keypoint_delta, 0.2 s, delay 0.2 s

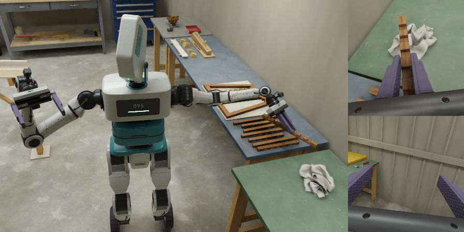R -448 639 854, 57 7 -82, -82 1 -58, 128. L 690 980 1267, 53 56 -64, -77 0 -64, 19. Base. Camera 1130, 2 58 81, 100 -4 0

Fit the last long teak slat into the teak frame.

R499499504500499500500499500 L500500505514499511485499487 B523500538
